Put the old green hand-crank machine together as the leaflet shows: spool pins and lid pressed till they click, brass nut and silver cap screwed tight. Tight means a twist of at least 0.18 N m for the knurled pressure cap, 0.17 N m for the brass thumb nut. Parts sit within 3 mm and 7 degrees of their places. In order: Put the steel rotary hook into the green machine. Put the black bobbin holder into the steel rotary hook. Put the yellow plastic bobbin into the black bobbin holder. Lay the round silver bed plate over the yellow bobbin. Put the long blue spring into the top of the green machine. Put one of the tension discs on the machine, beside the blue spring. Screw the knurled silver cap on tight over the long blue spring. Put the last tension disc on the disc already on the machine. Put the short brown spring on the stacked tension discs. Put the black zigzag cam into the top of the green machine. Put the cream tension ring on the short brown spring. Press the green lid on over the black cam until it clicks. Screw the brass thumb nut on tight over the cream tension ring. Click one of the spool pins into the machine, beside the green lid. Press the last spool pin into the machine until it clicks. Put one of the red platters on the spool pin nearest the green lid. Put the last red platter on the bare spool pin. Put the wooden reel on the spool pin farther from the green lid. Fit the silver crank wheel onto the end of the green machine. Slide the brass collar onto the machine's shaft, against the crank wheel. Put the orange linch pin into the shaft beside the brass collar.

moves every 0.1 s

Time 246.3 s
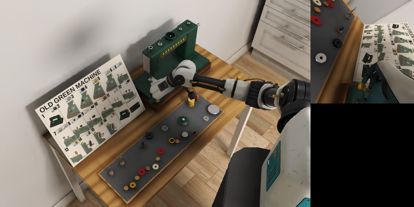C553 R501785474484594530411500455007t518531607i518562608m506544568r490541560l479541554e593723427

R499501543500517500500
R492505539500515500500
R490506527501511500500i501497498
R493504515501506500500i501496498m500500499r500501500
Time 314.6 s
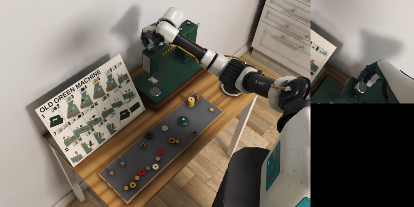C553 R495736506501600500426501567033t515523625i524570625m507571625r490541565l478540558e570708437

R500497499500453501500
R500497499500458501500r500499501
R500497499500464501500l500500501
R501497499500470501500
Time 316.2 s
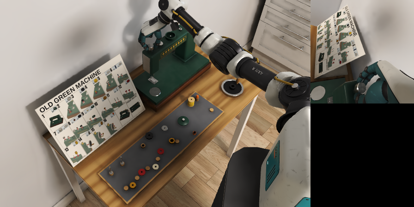C553 R494736506500600500400500493022t515528625i524564626m507565626r490540566l479539560e560690443

Rt500506498i499498499m500497499
R503498498500508500500t501515495i499496498m500495497r500500497l500500498
R503498498500519500500t502519495i499494498m500492497
R502497498501526500500t502514496i499494498m500493497r500500497l501500497
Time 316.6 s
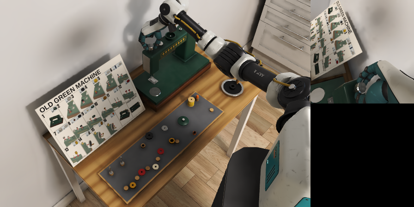C553 R495736506500600500400500509019t515531624i524564625m506566625r490540564l479539558e564695443

R501497498501528501500r500500497
R501498498500534501500i498492498m499492497l501501498
R501498498500540500500r500500497l500500498
R501498498500545500500r500500497l500500498
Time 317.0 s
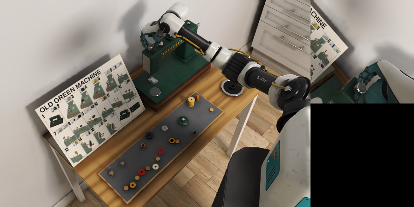C553 R495736506500600500416500555019t515531624i524565625m506565625r491540560l479540555e572704440

R501497499500549500500t501512497i499492498l500500498
R501497499500551500500t501513496r499501497l500501498
R501498499500553500500t501512497m500493498l500501498
R501497500500553500500m500494498l500501498
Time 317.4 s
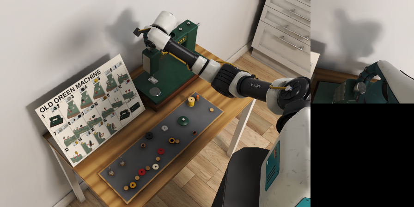C553 R494736506499600499472500596019t515530624i524564625m506565625r490541557l478541552e563710432

R502497500500553499500r500501499
R502497499501547499500
R502497499501538499500
R503497500501532499500i498494498r500502499l500501499
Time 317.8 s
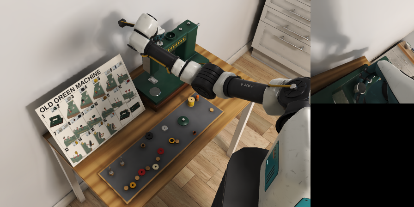C553 R494736506499600499533501594019t514530624i524563625m506564625r490541557l478541551e545702426

R503497499500527499500
R503497499501517499500t503516495i498494498
Rt503518494i498493497m500493497
Rt504520493i498491497
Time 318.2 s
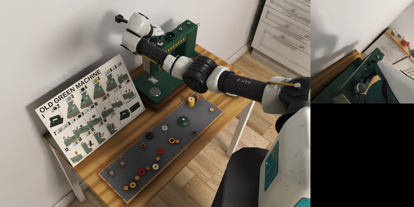C553 R494736506500600500551500586019t514530624i524563625m506564625r490543556l478542551e536692424

R504497499500500501500m500492497
hold
R504497499500500500500t504519494
hold
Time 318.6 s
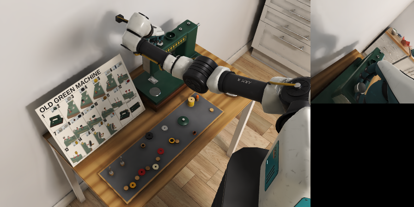C553 R494736506500600500551500586019t514530624i524563625m506564625r490543556l478542551e537693424

hold
Rt503518494m500493497
R503497499500499500500t502509498i499496499m500496499
R503497499500497500500t500499500i500501500m500501500
R503497499500487500500t500498500i500502500m500502500
R503498499500476501500t500496500i500504500m500504500
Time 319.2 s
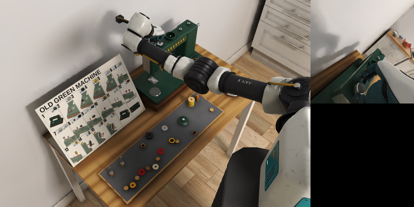C553 R494736507500600500545500589023t515527625i524565625m506565625r490543556l478542551e539695425

R503498499500470501500t500495500i500506500m500505500r500498502l500498502
R502498499500463500500m500504500r500499504l500499503
R500498498500455500500r500497505l501498506
R500498498500450500500m500501500r500499506l500500504
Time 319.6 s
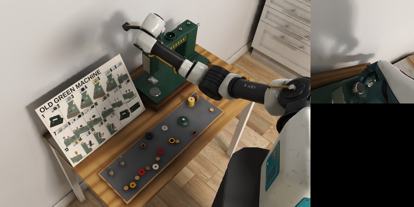C553 R495736507501600500498500600032t515523624i524570625m506570625r490541560l478540554e553708428

R500497498500447501500l500500502
R500497498500447501500r500501503l500500502
R500497498500448501500r500500502
R500498498500450501500r500500502
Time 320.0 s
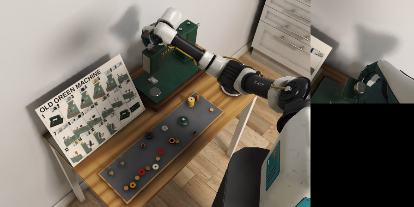C553 R495736506501600500432501573033t515522625i524571625m506570625r490541564l478540557e569707437

R500497498500453501500l500500501
R500497498499457501500
R500497498499464501500
R501497499500471501500l501499501
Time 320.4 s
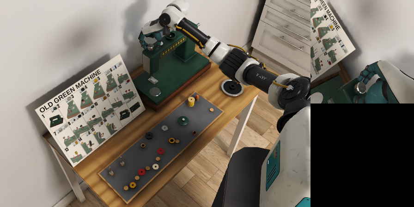C553 R494736506501600500402501522033t515522625i524571625m506570625r490540566l478540558e569699442

R501498499500475501500
R501498498500477500500
R501497497500485500500
R501497496
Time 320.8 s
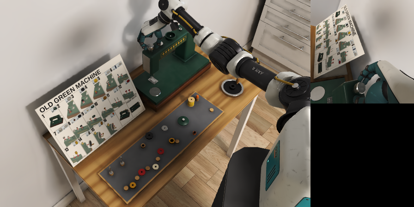C553 R494736507500600499400500492033t515522625i524571625m506570625r490540566l479539559e559689443

hold
hold
hold
hold
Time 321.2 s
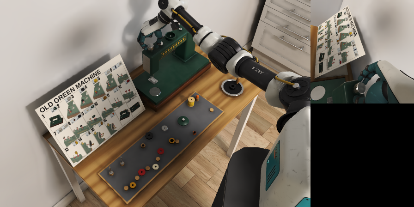C553 R494736507500600500400500491033t515522625i524571625m506570625r490540566l479539559e559689443

R502498497t500506500i500496500m500496500
R502498496500501500500
Rt500505500i500496500m500496500
Rt500505500i500496500m500495500
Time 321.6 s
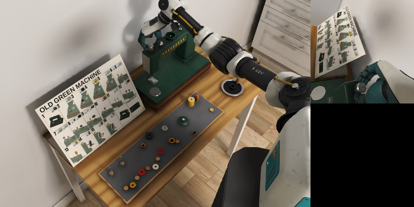C553 R494736506500600500400500492024t515528625i524567625m506567625r490540566l479539559e559690443

Rt500505500i500496500
R501498497500501500500t500500499i500496500m500501500
R502498497500505500500t501507498i499498499m500497498
R502498497500510500500t502519494i499493498m500491496r500500498l500500498
R502498498501512500500t503524492i499491497m500488496r500500497
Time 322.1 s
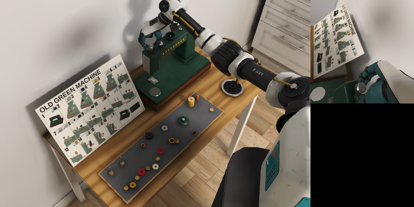C553 R495736506500600500400500499020t514530624i524564625m506566625r490540565l479539559e563693443

R501497497501512501500t503522493l501500497
R501497497500512501500i498491497r500500497
R501497498500513500500t504522492i498490497m499487495r500500497l501501498
R501498498500513500500t505522492l500500498
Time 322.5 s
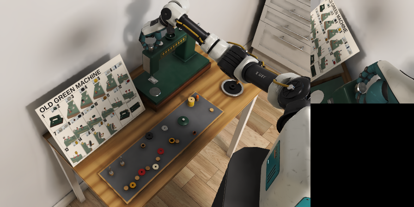C553 R495736506500600500401500514018t513531624i524563625m507566626r490540562l479539556e568698442

R501498498500513500500t506525491i498489497m499485494r500500497l500500498
R501497499500512500500t507528489i498488496m499484493l500500498
R501498499500512500500t508529488r500501497l500501498
R501498498500513500500i497487495l500501498
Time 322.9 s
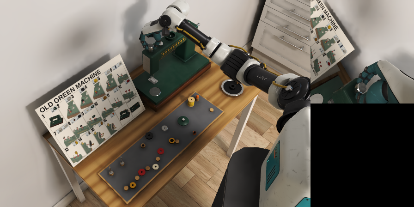C553 R494736506500600500405500533018t513531624i525563625m507565625r491540558l479540553e571701442

R501497498500513500500
R501497499500513500500t508529488m498483493r499501499l500501499
R501498499501513500500
R501497499501513500500
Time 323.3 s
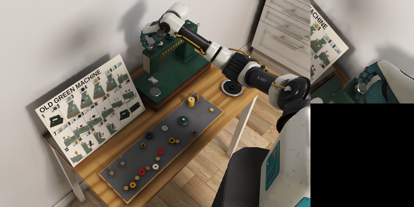C553 R494736506500600500413500549017t513531624i524563625m506565625r490542557l478541551e573704440

R501497499500513500500t509530488m500484493r500501499
R501498499500513500500
R501498499500512500500
hold
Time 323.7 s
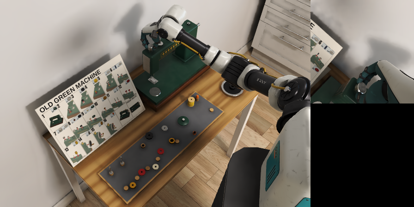C553 R494736506499600500421500562018t513531624i524563625m506565625r490542556l478541551e572706439

R501497499500503499500
hold
R502498499500501500500t510530487
hold
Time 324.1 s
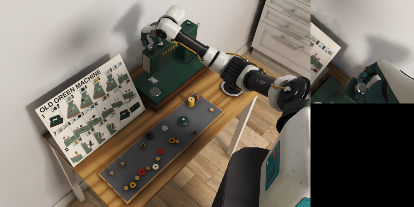C553 R494736506500600500424500565018t513531624i524563625m507565625r490542556l478541551e571706438

hold
R501497499500505500500
R501497499500510500500
R501497499501512500500
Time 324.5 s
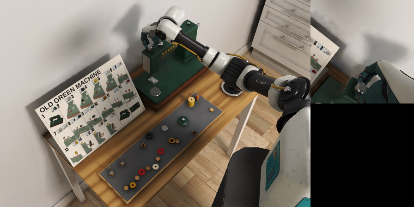C553 R494736506500600499428500569018t514532624i524563625m507565625r490542556l478541551e571707438

R501497499501512500500
R501497499500512500500
R501497499500512500500
R501498499500508500500
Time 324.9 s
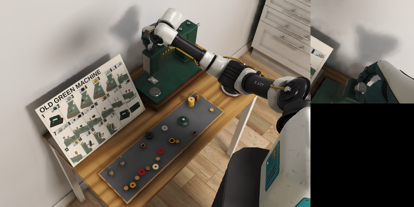C553 R494736506500600500440500580018t513532624i524563625m507565625r490542556l478541551e569709436

Rt511529487
hold
hold
R501497499500505500500
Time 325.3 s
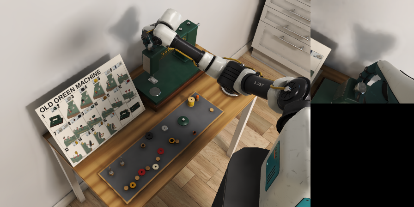C553 R494736506500600500442500581018t514531624i524563625m507565625r490542556l478541551e568709436

R501497499500510500500
R501497499500512500500
R502497499500513500500
R502497499500513500500
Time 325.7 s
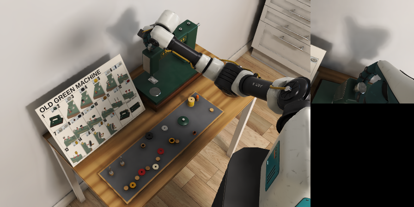C553 R494736506499600500453500589018t514531624i524563625m507565625r490542556l478541551e565710434

R502497499500512499500
R502497499500508499500
hold
Rt512530487i497486495
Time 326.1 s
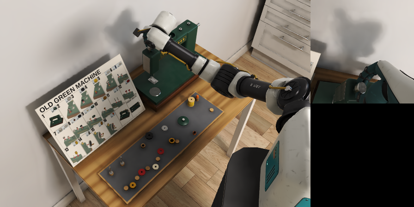C553 R494736506500600500463500593018t513531624i524563625m507565625r490542556l478541551e563710432

hold
hold
Rt506516496i498493498m499491497
R502496499t499500500i500499500m500500501
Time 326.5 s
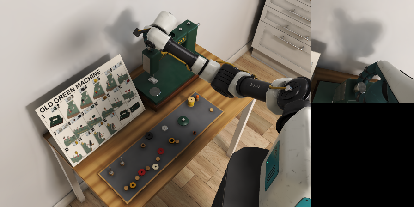C553 R494736506500600500463500593018t514531624i524563625m507565625r490542556l478541551e563710432

Rt499498500i500502500m500502500
R502496499t500496500i500504500m500504500
R502490499t501492500i499507500m500507499r500499502l500499502
R501484498i499507500m500504500r500497503l500499504
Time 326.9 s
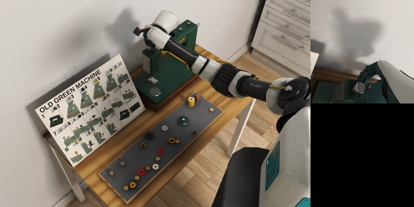C553 R495734507500600500464500593028t514526624i524568625m507570626r490542557l478541552e562709433

R500479498t501496500i499504500r500499506l500499503
R500480498i500501500r500499504l501499505
R500486498i500499500
Rr500500502l501499504
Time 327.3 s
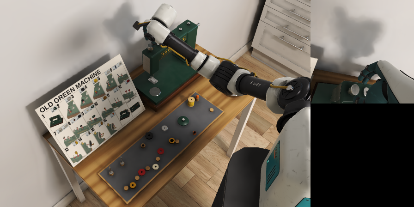C553 R495728506500600500464500593035t514522624i524572625m507572626r490540562l479540557e561707434

Rr500500502l500500502
Rr500500502
Rr500500502
Rr500500502
R501498499
R500498500
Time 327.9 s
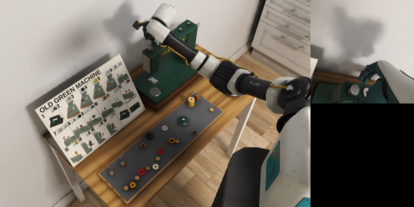C553 R494728506500600500464501593035t515522624i524571625m507571626r490540566l478539559e561707434

hold
hold
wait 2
Rt500497501i499505502m499496497
Rt500487502i497516502m498483486
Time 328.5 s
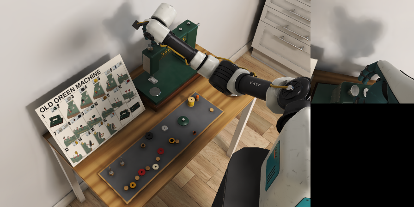C553 R494728507500600500464501593036t514521625i524573626m506570625r490540566l479539559e561707434

Rt500475501i495526500m499473468
Rt501472498i495527497m501478459
Rt501480496i494518496m501490469
Rm501499482
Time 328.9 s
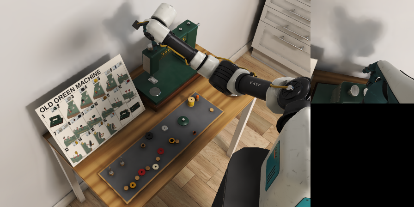C553 R494728507500600500464501593066t515492624i517604625m506543582r490540566l479539559e561707434

Rt500496499
hold
Rm500500499
hold
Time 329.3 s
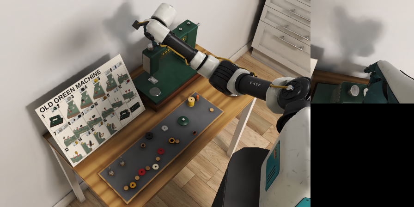C553 R494728507500600500464501593071t515488623i515605624m506543575r490540566l479539559e561707434

R501497498t500511501i500490501
R502494497i500488501
R504492493501499500500t500512500i500488500
R509492486501497501500t500510496i500487489
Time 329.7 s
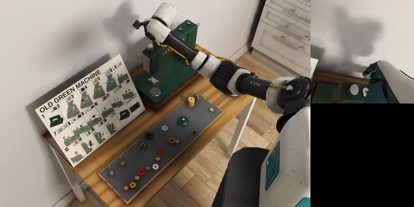C553 R495726505500600500463500593051t515501624i515591625m506543575r490540566l479539559e561707434

R515497475500495501500t500512489i501486483
R522505464500493500500t500512484i501489485
R524513457499491500500t501510487i501490493
R523519455499490500500t501509492i500497498
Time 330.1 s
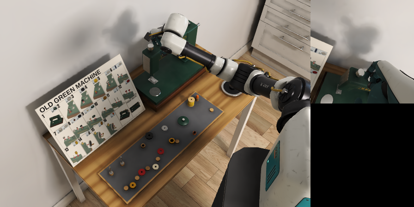C553 R503730491499600501454499589027t516516608i516574608m506543575r490540566l479539559e580712436

R518526457499490500500t500503497i500496499
R512535461499491499500t500505499i500498500
R506542465499491500500t500505499i501494498m500500499r500500499
R503545467499490500500t500501500i500499500r500501500
